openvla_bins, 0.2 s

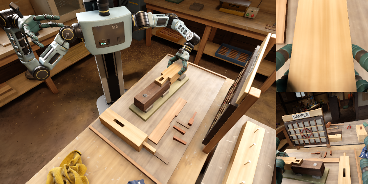R -365 -248 629, 91 34 -21, -40 81 -43, 112, tips 19 -66 131, 19 66 131, -19 66 131, -19 -66 131. L 243 -146 1017, -46 86 21, -73 -51 46, 68, tips 19 42 131, 19 -42 131, -19 -42 131, -19 42 131. Base. Camera 807, 0 -66 -75

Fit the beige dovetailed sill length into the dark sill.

128 128 128 128 128 128 255 128 128 128 128 128 128 128 128 128 128 128 128 128 133 133 128 128 128 122 128 128 128 128 128 128 128 128 128 128 128 128 128 128 128
